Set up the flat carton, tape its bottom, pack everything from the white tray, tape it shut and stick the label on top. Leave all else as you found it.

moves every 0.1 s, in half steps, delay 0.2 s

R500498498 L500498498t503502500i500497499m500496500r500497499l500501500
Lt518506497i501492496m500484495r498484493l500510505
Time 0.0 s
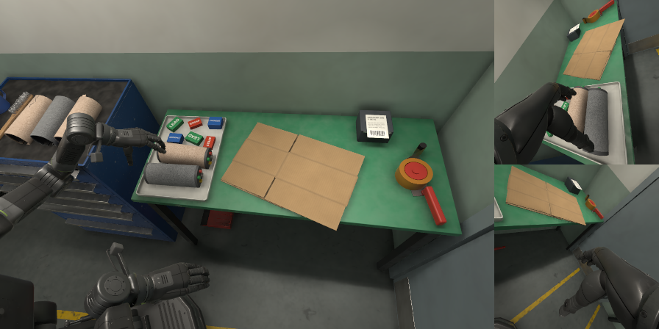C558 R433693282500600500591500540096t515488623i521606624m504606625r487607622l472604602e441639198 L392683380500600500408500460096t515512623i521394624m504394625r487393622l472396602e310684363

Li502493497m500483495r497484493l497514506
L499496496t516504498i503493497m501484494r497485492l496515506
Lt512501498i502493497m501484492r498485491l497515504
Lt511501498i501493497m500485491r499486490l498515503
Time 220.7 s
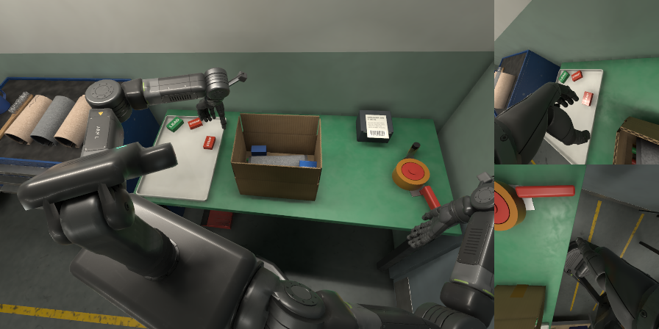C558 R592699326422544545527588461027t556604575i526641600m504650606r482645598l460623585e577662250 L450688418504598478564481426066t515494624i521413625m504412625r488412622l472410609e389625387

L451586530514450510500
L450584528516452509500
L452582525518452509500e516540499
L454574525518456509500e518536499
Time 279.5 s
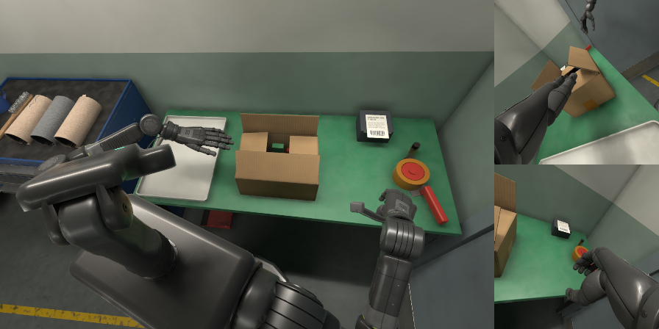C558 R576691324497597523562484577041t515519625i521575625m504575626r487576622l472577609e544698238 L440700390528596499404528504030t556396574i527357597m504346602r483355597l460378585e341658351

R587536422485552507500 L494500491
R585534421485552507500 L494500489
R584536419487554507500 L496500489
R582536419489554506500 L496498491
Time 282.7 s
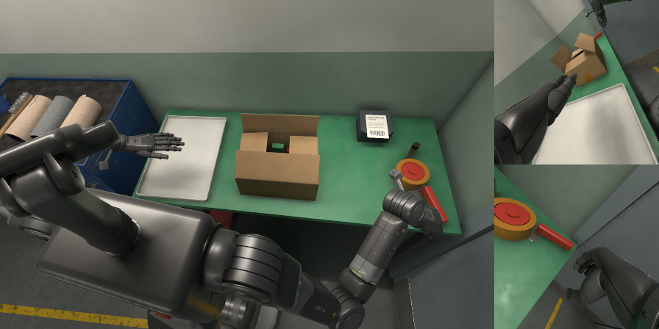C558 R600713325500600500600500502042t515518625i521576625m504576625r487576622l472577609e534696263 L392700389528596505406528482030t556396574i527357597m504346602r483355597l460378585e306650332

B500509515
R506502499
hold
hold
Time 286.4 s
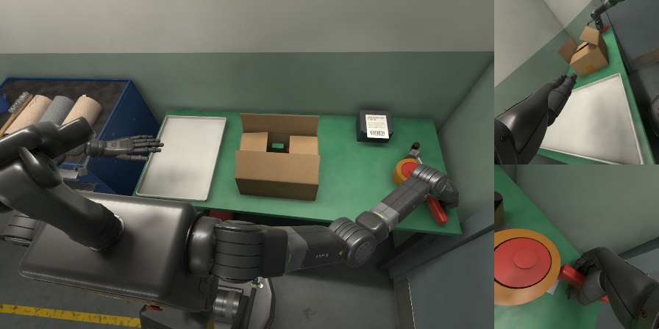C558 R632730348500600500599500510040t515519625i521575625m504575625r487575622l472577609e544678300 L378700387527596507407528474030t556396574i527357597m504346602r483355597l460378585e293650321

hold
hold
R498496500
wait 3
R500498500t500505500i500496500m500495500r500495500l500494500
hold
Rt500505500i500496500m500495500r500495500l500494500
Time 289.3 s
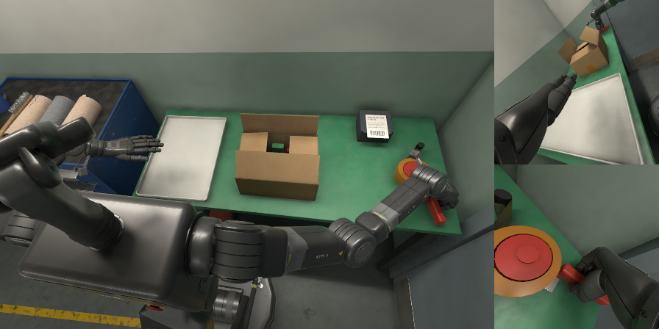C558 R632730348499600500599501510016t516530624i518561625m505560624r488560621l472558609e544678300 L378700387527596507407528474030t556396574i527357597m504346602r483355597l460378585e293650321

R499452506506502499500
R498436509508500500500i502478491r500498500l499500500
R498420513511500502500
R497416515513500502500
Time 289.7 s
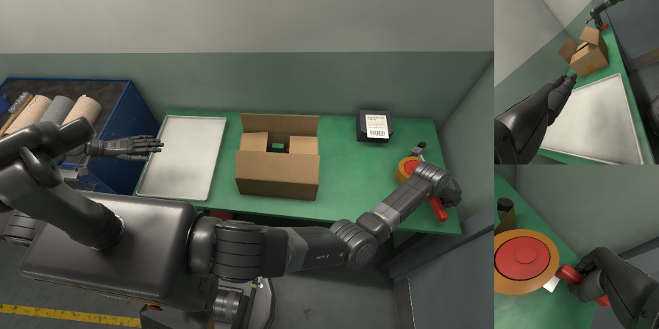C558 R632724349500600502600500510016t516530624i517561625m505560624r488558620l473557608e544678299 L378700387527596507407528474030t556396574i527357597m504346602r483355597l460378585e293650321

R496416521519500503500
R495422527521500502500t503536483m500491497r500497499l501499500
R496424533527500503500
R495428538531500504500
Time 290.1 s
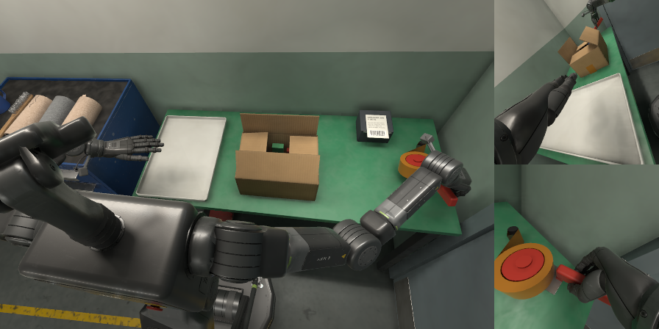C558 R632709353499599512599500510016t516530624i517561625m505560624r488559621l472557608e546676298 L378700387527596507407528474030t556396574i527357597m504346602r483355597l460378585e293650321

R494432542535500503500
R494436544536500505500t502536483i503477490r500498500e502492512
R495432538531500504500
R497432525523502502500
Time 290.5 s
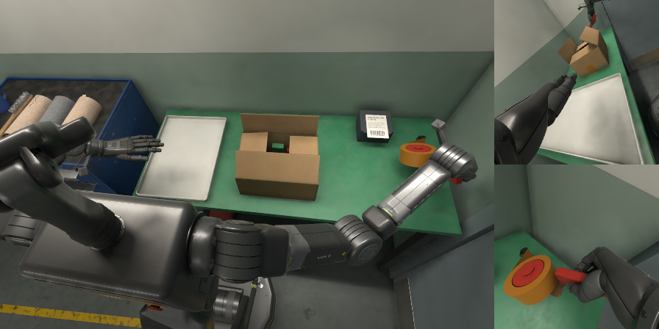C558 R631696361497595531599500510016t516530624i517561625m504560624r488556620l473556608e546675300 L378700387527596507407528474030t556396574i527357597m504346602r483355597l460378585e293650321

R496442513t501536483r500498500
R497460505
R498476500
R498488498502500502500r500498499
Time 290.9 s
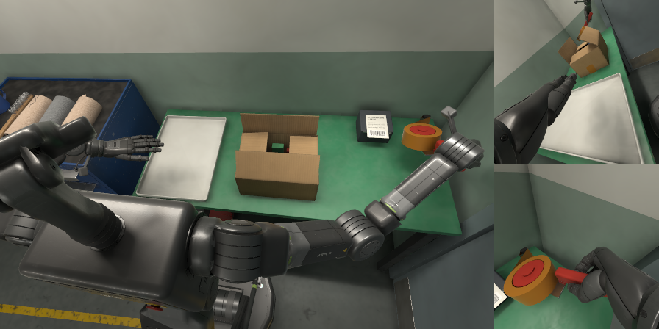C558 R631685366496590543600500509016t516530624i517561625m504560624r488554620l473556608e547672302 L378700387527596507407528474030t556396574i527357597m504346602r483355597l460378585e293650321

hold
R498496500504500501500
hold
hold
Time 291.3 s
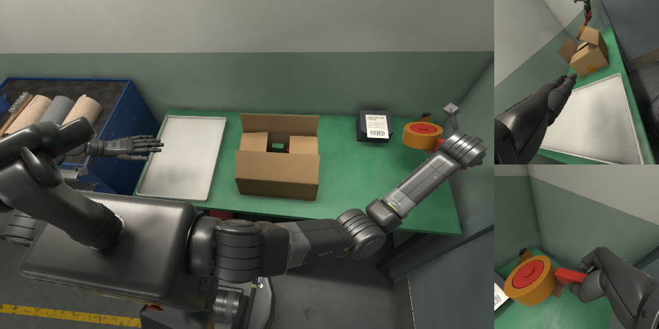C558 R631683366496590543600500509016t515530624i517561625m504560624r488552620l473556608e548671303 L378700387527596507407528474030t556396574i527357597m504346602r483355597l460378585e293650321

Rt501536483i503476490r502486492l505489495
hold
Rr502487492l505489494
Rr502487491l504490493
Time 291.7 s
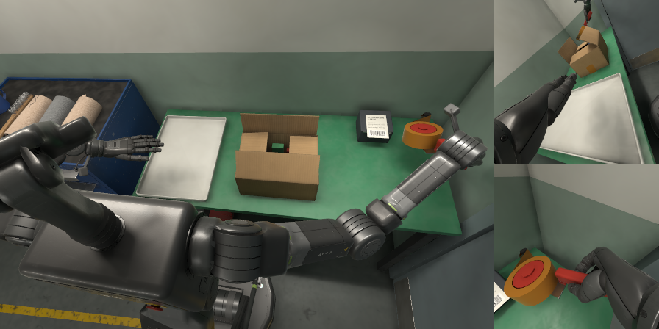C558 R631683366496590543600500509016t515530624i515561625m504560624r488548618l475550606e548671303 L378700387527596507407528474030t556396574i527357597m504346602r483355597l460378585e293650321

Ri504477490r502488492l504490493
Rr500496497l503490492
Ri502478490r500501500l501490492
Rt505538483m500490496r500501500l502492491
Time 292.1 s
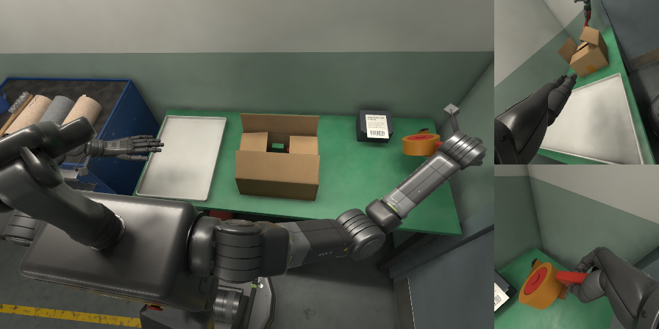C558 R631683366496590543600500509016t514528624i521559625m504560624r490537611l481538598e548671303 L378700387527596507407528474030t556396574i527357597m504346602r483355597l460378585e293650321

hold
Rr500497498l503496493
Rr499494495l503497493
Rt509536484m501492496r499492493l503499494
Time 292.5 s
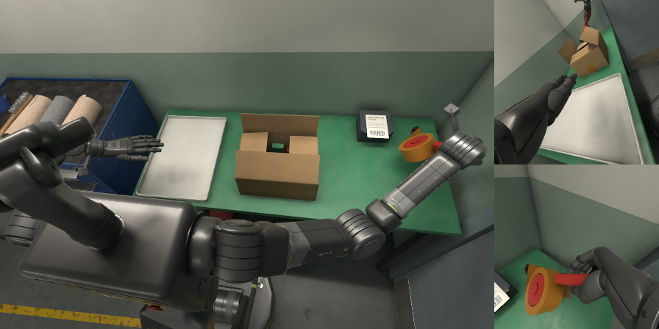C558 R631683366496590544600500509013t509529623i530555624m503559624r490540612l482528588e548671303 L378700387527596507407528474030t556396574i527357597m504346602r483355597l460378585e293650321

Rr499492493l503500495
Ri489482491m501493497l503501496
Rr499494495
R496494499
hold
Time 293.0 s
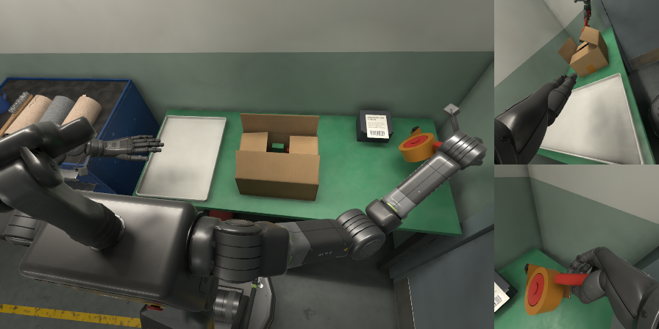C558 R631683366496590544600500509013t510529623i530555624m504558624r490536609l485527581e548671303 L378700387527596507407528474030t556396574i527357597m504346602r483355597l460378585e293650321

hold
hold
R494484501502492498500 L508498500502498498500
R487472505505484493500 L523496502504496497500
R479452508506472489500 L545494504505494495500
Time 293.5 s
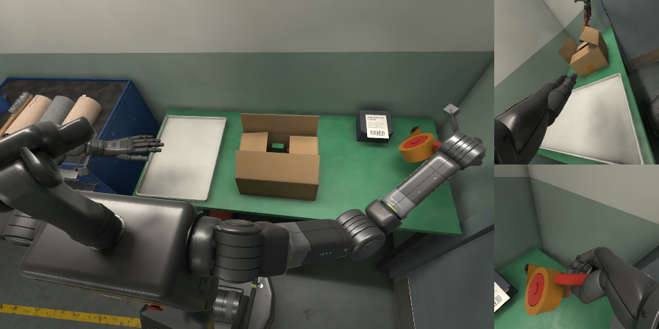C558 R631683366496590544600500510012t510529623i530555624m504559624r489536609l485527581e548672303 L378700387527596508407528474030t556396574i527357597m504346602r483355597l460378585e293650321

R470440512507462484500 L564490506507492493500
R464430513506454480500 L576490506506490489500
R458434514504452479500 L580490505506488487500
R456438513502450477500 L584490504504486487500
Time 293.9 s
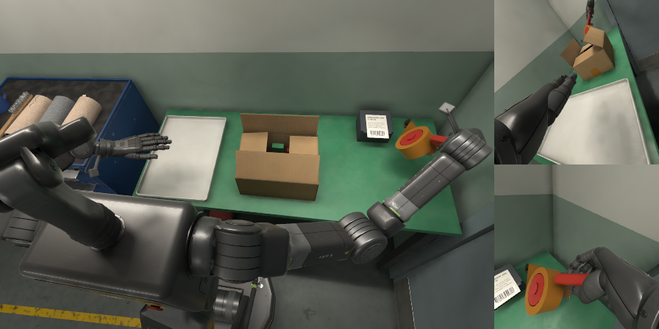C558 R626675368495589545595491530012t510530623i530555624m504559624r489536609l485527581e548671301 L388699388530595512410532471030t556396574i527357597m504346602r483355597l460378585e295656323

R454444513498450478500 L584490504501486485500
R451454511496450480500 L582488505499484484500
R449460512495450483500 L582490505495482483500
R447464512493450483500 L583486507493482483500
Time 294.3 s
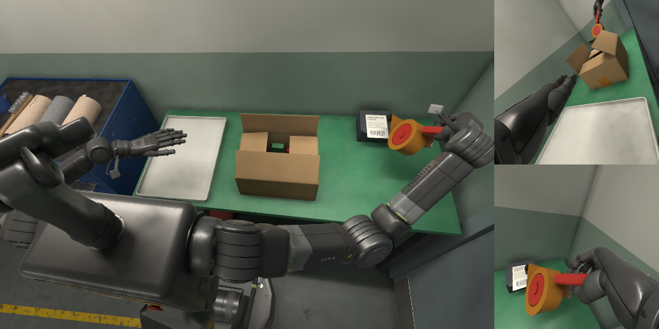C558 R618664371494591541577478560012t510529623i530555624m504558624r489536609l485527581e550669298 L405697389537591516416540464030t556396574i527357597m504346602r483355597l460378585e303669328

R445468512491450483500 L581486509491482483500
R445470510490450481500 L580482511489482486500
R445472510490450481500 L580478513488482488500
R445472509490450481500 L580474515486482492500
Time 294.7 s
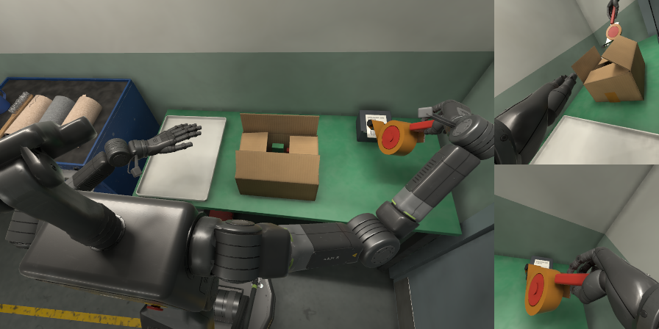C558 R608658373493594533549475584012t510529623i530555624m504558624r489535608l485527581e552665297 L423694390545588516426547451030t556396574i527357597m504346602r483355597l460378585e316684332

R445474509491450483500 L580472515487484496500
R444472507493450483500 L578468516488486500500
R446472506494450481500 L577466518488488502500
R446472504496452478500 L577464518489488506500
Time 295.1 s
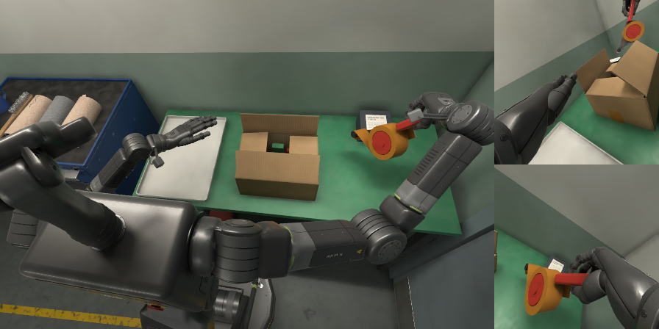C558 R597654375496597523514477596012t510529623i530555624m504558624r489535608l485527581e554661298 L439689393547587514435545439030t556396574i527357597m504346602r483355597l460378585e337695339

R446472504496452478500 L579464518490488510500
R443472503496450480500 L581464517488486514500e603462572
R445474502498450480500 L582466515489486518500e589438583
R445474502500450480500 L582472515490484520500e588428579
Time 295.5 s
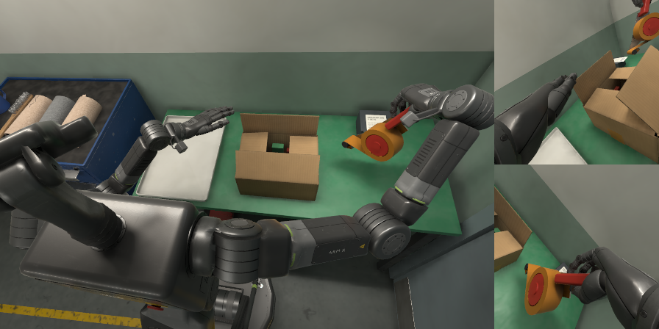C558 R587650376504598519478482596012t510530623i530555624m504558624r489535608l485527581e556657300 L455683397541591510438536430030t556396574i527357597m504346602r483355597l460378585e358695350

R445476502500450478500e510472498 L584478513492482520500e603434558
R445476500500450480500e515462485 L584486504492478520500e609442536
R444476496501450482500e512464490 L585492498491474518500e604434531
R444478496501452484500e507468497 L582502493493472516500e589428528
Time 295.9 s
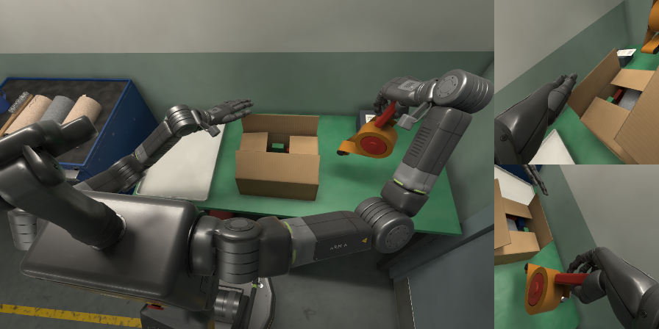C558 R577646377512597521444489582012t511530623i530555624m504558624r489535608l485527581e556653302 L472679400527596507443522421030t556396574i527357597m504346602r483355597l460378585e377683364

R449480498501454485500e508470499 L574508494496472513500e577428520
R459484498502464487500e506472499 L556508493500478508500e563444510
R473488497501476494500e504482499 L536504495501486504500e541464502
R483492495 L516500497500494500500
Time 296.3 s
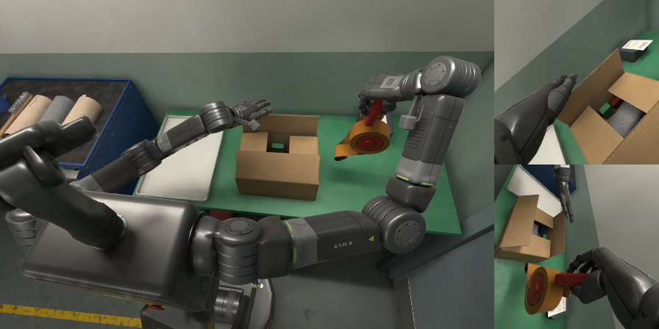C558 R568643377515595526420497560012t511530623i530555624m504558624r489535608l485527581e559646300 L488680399515599506457512410030t556396574i527357597m504346602r483355597l460378585e395669369

R491492496500496500500 L504498497
R495494497
hold
R498496498498500498500
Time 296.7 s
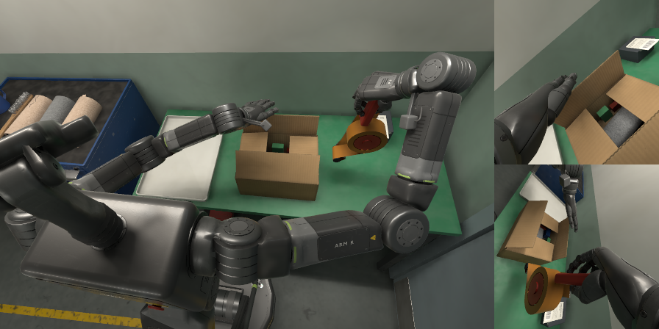C558 R565642377515595527415498553012t511530623i530555624m504558624r489535608l485527581e559644299 L491681399514599507461512409030t556396574i527357597m504346602r483355597l460378585e400665370

hold
hold
hold
hold
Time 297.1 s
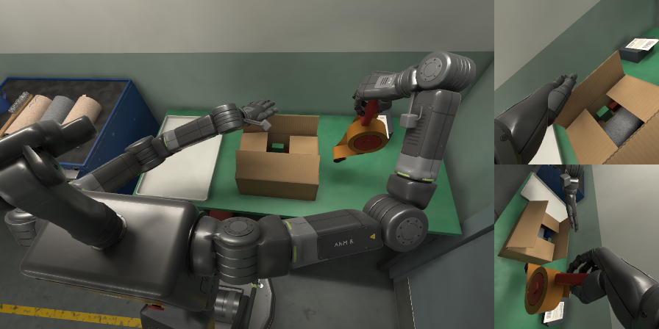C558 R565642377515595526415499553012t511530623i530555624m504558624r489535608l485527581e559644300 L491681399514599507461512409030t556396574i527357597m504346602r483355597l460378585e400665370

hold
R497494494 L495496497
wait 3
R492502500502502498500 L497506496e500498502
R488512500502504498500 L497518494e495496505
R480534500502504498500 L496536489e487494509
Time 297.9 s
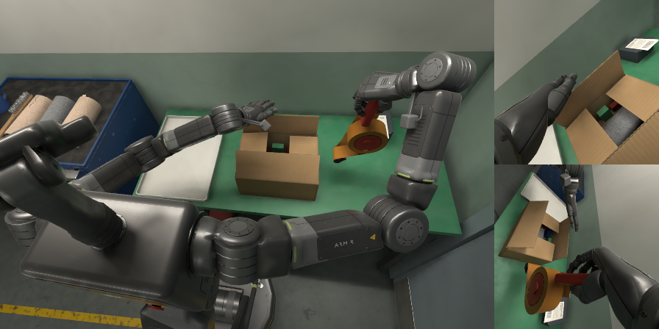C558 R565642377515595526415499553012t511530623i530555624m504558624r489535608l485527581e559644300 L491680399514599507461512409030t556396574i527357597m504346602r483355597l460378585e400665370

R476552501502502498500 L494546479e482490512
R472566501 L490542457e483484516
R472564501500500498500 L489530441e487478517
R476550501500500498500 L487528431498500500500r500501501e494476513
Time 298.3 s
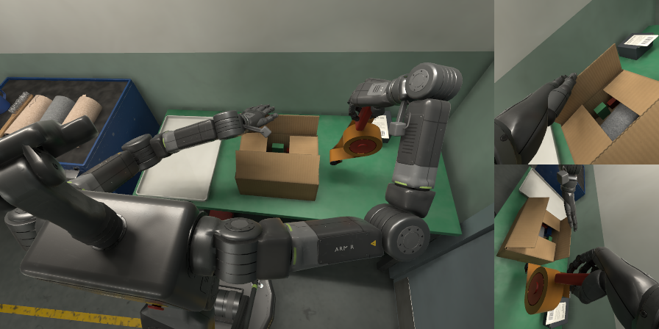C558 R562649377517595527416499555012t511530623i530555624m504558624r489535608l485527581e559647295 L491687397514599507461512409030t556396574i527357597m504346602r483355597l460378585e397664371

R484532499 L487538433500500500500i499502503r500501501e498480509
R491512498 L491550455510500500500i499503504r499502502e502494502
L498558480524500497500i499504505m500501501l499502503e506526487
L501564496536498495500e505552475
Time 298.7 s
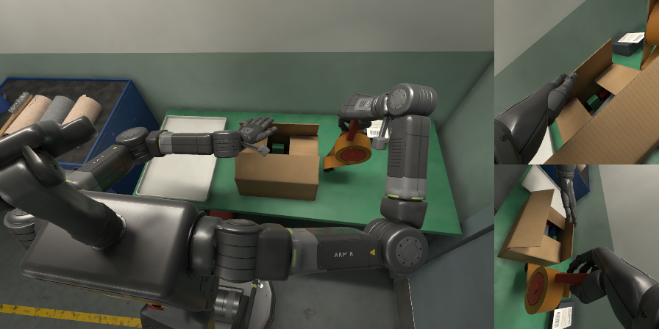C558 R558660378518595527416500555012t511530623i530556624m504558624r489535608l485527581e559651290 L489691386515598510461515409032t556396574i527353593m504346601r483353596l461375582e394659375

L500568498536500495500i499505507m500502502r499502502e503572463
L496574489520500498500i500506507r500503503l500505507e495584454
L493584473t499500500i500507508l500506507e490592445
L490584471491500504500i500508509e488582447
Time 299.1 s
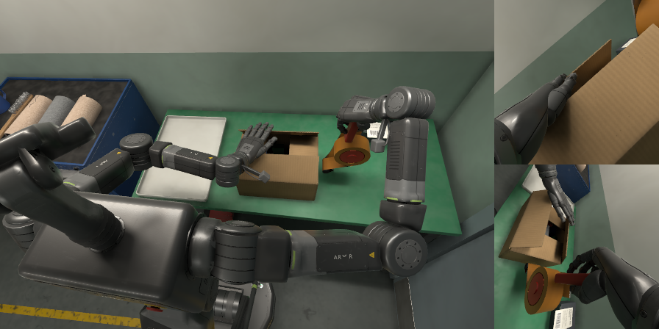C558 R558661377518595527416500555012t511530623i530556624m504558624r489535608l485527581e558652290 L489698384519592535463540416032t555396574i527353592m504346601r482354596l459374581e395666372

L489572474488500502500t500500501r500499500l500505505
L488556482490500502500t501501502i500503503m500499500r500499499
L491544487i499503503l500502502e493528475
L493532493494500503500t503502502e497526476
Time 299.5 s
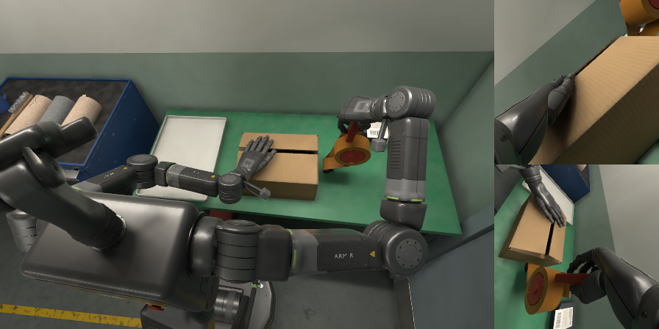C558 R558661378518595527416500555012t511530623i530556624m504558624r489535608l485527581e559652290 L489712379519591536463541417027t553395573i527358598m504347602r482356598l460378586e393680363

L493524495t504503503m500502502l500501501e498524478
Lm500504504r501501501e499516486
L495516497t504503503m500503503
Lt504503502m500502501
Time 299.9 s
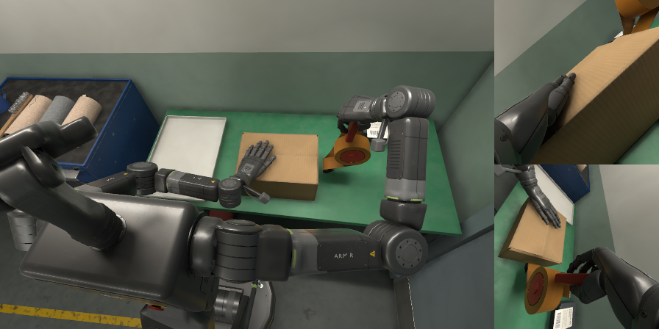C558 R558661378518595527416500555012t511530623i530556624m504558624r489535608l485527581e559652290 L488717378519592535462540416029t554395573i527357597m504345601r482354596l460378586e391684359

Lt504503502m500502502r500501502
Lt504503502r500502503l500501502
Lt503503502
R498496500 Lt504503502
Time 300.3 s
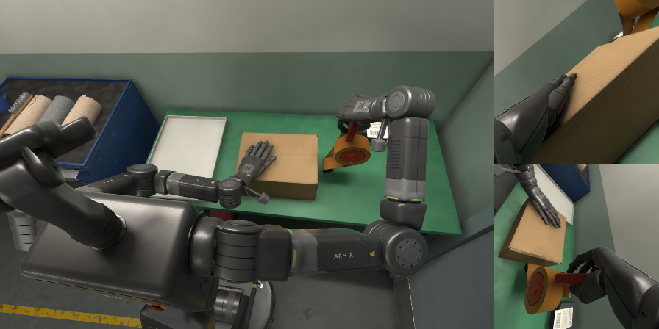C558 R558661378518595527416500555012t511530623i530556624m504558624r489535608l485527581e559652290 L488717378520592535463540416030t555396574i527356596m504345600r482354595l460377585e391685359

R498496502 Lm500503504r500503504l500502502
Lt502502502l500505505
Lt502502502i498504505m500504505l499502501
R498496500 L496514499r500502502l499501500
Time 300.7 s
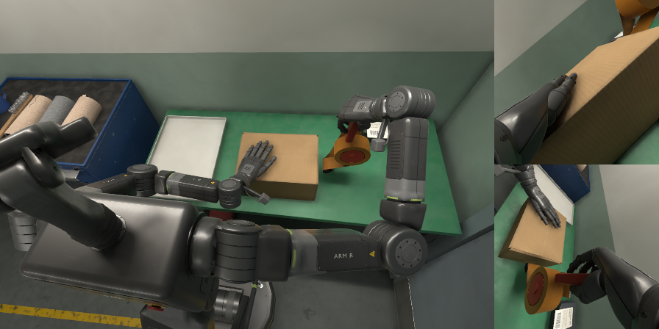C558 R558661378518595527416500555012t511530623i530556624m504558624r489535608l485527581e558652290 L488717378520591535463540416031t556396574i527356596m504345600r482353596l460377586e391685358

Lm500504504r500502503l499500499
Lt502501501l499500499
R498496500500500500500 Lr501502502l499500498
R496496503501500504500 Li499503503l500500498
R494498503500498510500 Ll500500498
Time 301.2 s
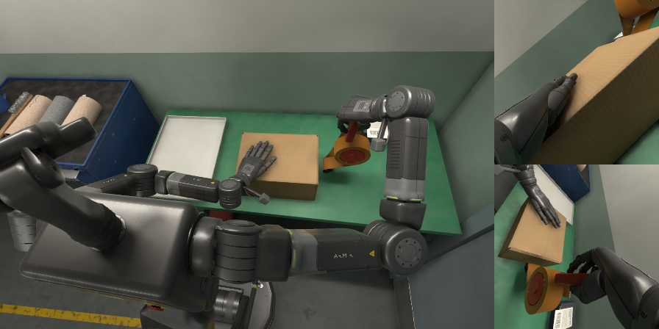C558 R558661378518595527416500555012t511530623i530556624m504558624r489535608l485527581e558652290 L488717378520591536463541417030t556396575i527357597m504346601r482354597l460378587e391685358

R495500505499498518500 Lm500504505r501504503l500500497
R493502507500498522500 Lr501504504l499499496
R491502508501498524500 Ll499499496
R489500506500498522500 Lr500503504l499497495
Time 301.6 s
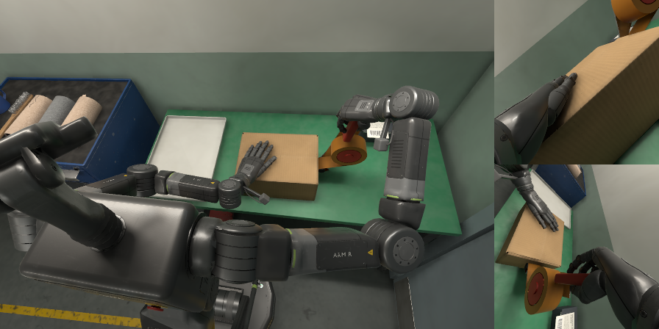C558 R557662379509596527416493554012t511529623i530555624m504558624r489534608l485527581e558653291 L488717378520591536463541417030t556396575i527357597m504346601r483355596l460377585e391685358

R489500506499498518500 Lm501505506r500504505l500498500
R489498504501498514500 Ll500499500
Ri492486493l502501498 Lr501505505l501501503
R490496500500500510500i492487493m500497498 Lm501506506r501505505l501503503
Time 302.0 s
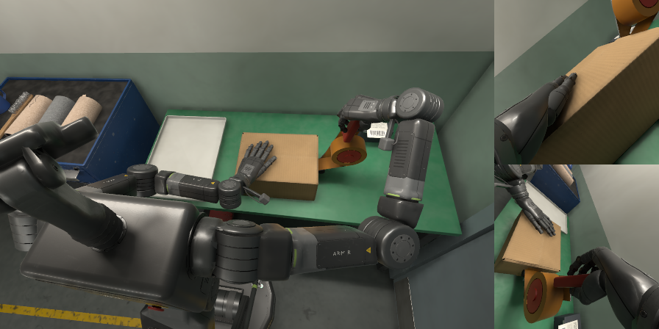C558 R557663380500596527417485553013t509526624i528551623m504556624r489533607l485527580e557655293 L488717378520591536463541417030t555396575i526356597m504345601r482354596l459374581e391685358

Rl502501498
Lt502501501r501505506
R490494502 Lr501506506
R491490504 Lt502501501m501506506
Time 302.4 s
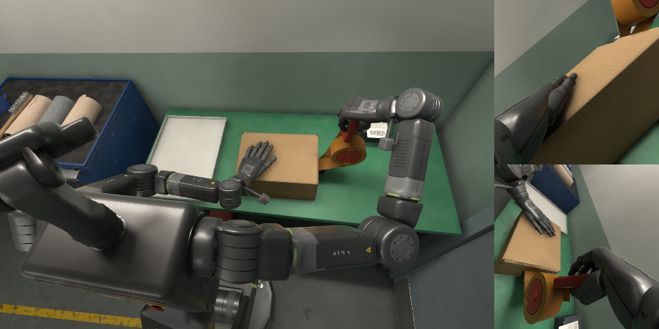C558 R557663380500596527417485553013t509525624i526552623m504555624r489533607l485528579e557655294 L488717378520591536463541417030t556396575i526357597m504346601r482355596l460377585e391685358

R491482504 Li500503504r500505506l500500501
R493468505 Lt503502501r500506507
R491456506 Lt502501501m500506507
R487450507501500506500 Li499504504m500507507r500506506
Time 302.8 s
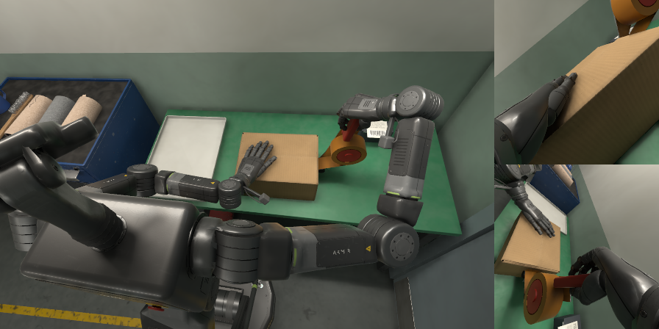C558 R557662380500596527417485553013t509525624i525552623m504555624r489533607l485528579e557655294 L488717378520591536463541417030t556396574i527357597m504346601r482355597l460377585e391685358

R477452506500500502500 Li499505504
R460460506503502493500 Lt503502501i499504504
R448468504501504485500 Lt502502501i499502502m500507507r500505506
R437472502501504482500 Lm501507508
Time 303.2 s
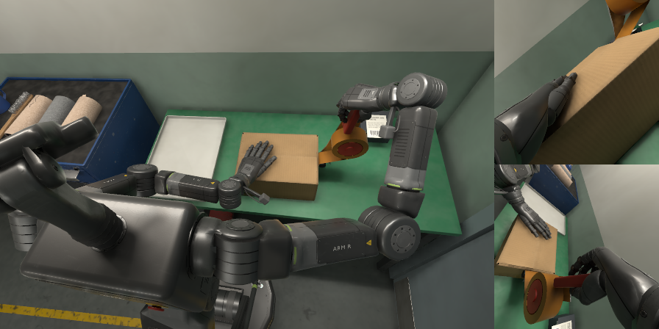C558 R555653381503596527417488554013t509525624i525552623m504555624r489533607l485528579e558652298 L488717378520591536463541417029t556396574i527357598m504347602r482355597l460377585e391685359

R435476502500504480500
R436484506500502480500 Lt503502501
R436492508498502480500 Lt504502501m500506507r500505505
R439494510497500484500 Lt504502501
